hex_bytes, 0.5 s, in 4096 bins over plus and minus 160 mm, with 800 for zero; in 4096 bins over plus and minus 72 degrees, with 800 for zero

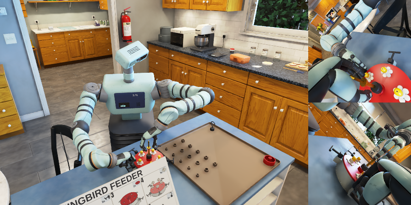R -115 710 755, 35 91 22, 77 -42 49, 0, tips 18 37 68, 15 40 104, 5 37 63. L -28 639 796, 1 100 1, 91 -1 42, 29, tips 13 -18 104, 20 -60 105, 5 -60 105. Base. Camera 752, 0 45 89, 100 1 0

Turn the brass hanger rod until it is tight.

800800800800800800FFF8008008008008008008008008007FC7FE80880680E173A2D800800800800800800800800800800800800
